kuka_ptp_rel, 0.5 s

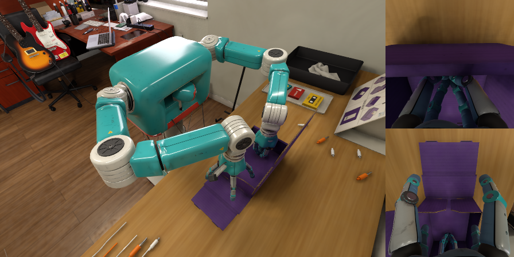R joints 97 50 -77 92 101 -90 -71, 499 -163 105, 0 0 -100, -68 73 0, 126, tips 0 -73 124, 72 0 123, 0 75 122, -74 0 123. L joints 93 30 -80 79 -88 82 110, 512 54 17, 2 -2 -100, 74 68 0, 0, tips 0 7 125, 10 0 124, 0 -6 124, -7 0 125. Torso joints 321. Base. Camera 642 -446 672, -50 47 -73, 73 68 -6

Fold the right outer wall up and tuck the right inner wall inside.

R: PTP_REL {A1 -0.03, A2 0.03, A3 0.00, A4 -0.11, A5 -0.04, A6 0.00, A7 -0.14}
L: PTP_REL {A1 0.01, A2 0.04, A3 0.00, A4 0.11, A5 -0.01, A6 -0.01, A7 0.08}
L: SET_thumb({thumb_x 0.0, thumb_y -31.8, thumb_z -32.6})
L: SET_index({index_x -38.6, index_y 0.0, index_z -48.6})
L: SET_middle({middle_x 0.0, middle_y 40.8, middle_z -51.0})
L: SET_ring({ring_x 40.0, ring_y 0.0, ring_z -51.2})
